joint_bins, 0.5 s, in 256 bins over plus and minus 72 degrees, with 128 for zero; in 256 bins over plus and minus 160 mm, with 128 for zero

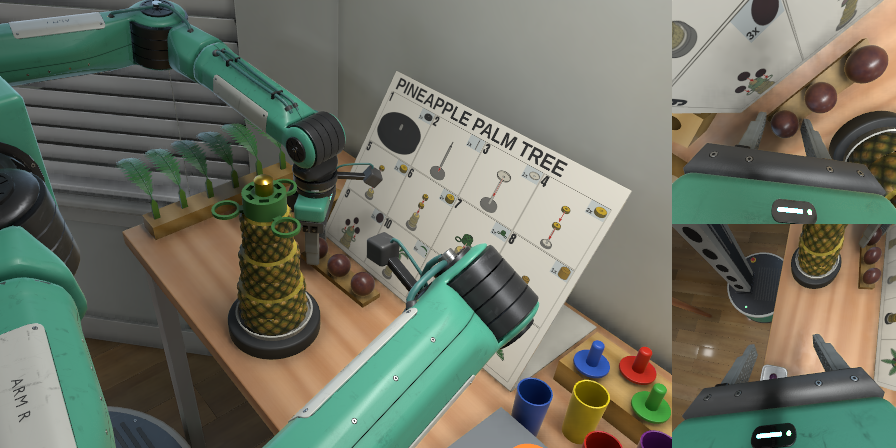R joints 98 106 -93 113 -58 98 -95, 325 -513 164, -14 51 -85, 97 26 0, 83. L joints 88 -7 -101 77 90 -79 -147, 521 -181 29, 0 0 -100, -78 -63 0, 52. Torso joints 566. Camera -1 -835 727, 52 60 -61, 76 -65 0

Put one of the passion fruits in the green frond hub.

128 128 128 128 128 128 128 192 128 128 128 128 127 128 129 104 128
